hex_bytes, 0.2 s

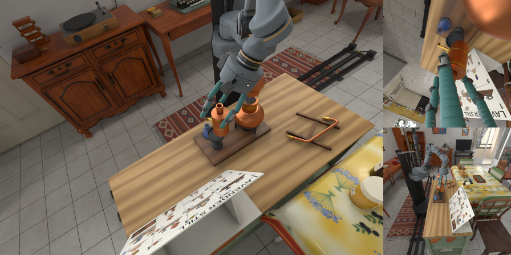R -3 486 406, -48 87 -9, 86 49 15, 67. Base. Camera 722, -13 79 60, 99 16 0

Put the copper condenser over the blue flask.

8A07A184580B8CC96A7F3800800800
